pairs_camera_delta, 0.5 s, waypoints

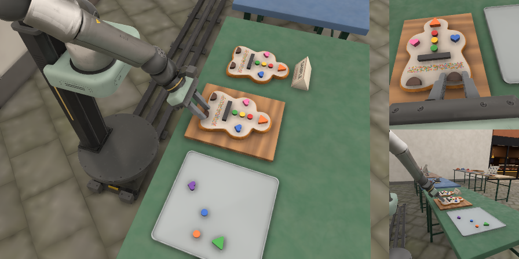R 28 -57 921, 64 60 47, -33 77 -54, 30. Camera 783, 1 -57 -82

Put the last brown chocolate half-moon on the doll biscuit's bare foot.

position x=+2 y=+6 z=+9 rotation rx=+0.0 ry=+0.1 rz=+0.1 grip=-5
